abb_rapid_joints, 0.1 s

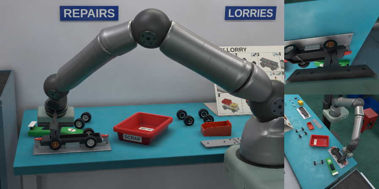R joints 2 55 -32 82 0 35 71, 618 -327 40, 5 -47 -88, 100 1 5, 4. Torso joints 484. Base. Camera 602 1069 562, -18 -95 -26, -98 19 2
MoveAbsJ [1.8,54.6,-31.8,81.8,0.3,35.5,71.3], vmax, fine, tool0;
g_MoveTo 3.7;
Set_torso [484.0];
Set_base [0.0,0.0,0.0];

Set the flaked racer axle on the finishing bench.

MoveAbsJ [1.7,54.6,-31.9,81.9,0.3,35.5,71.4], vmax, fine, tool0;
g_MoveTo 0.6;
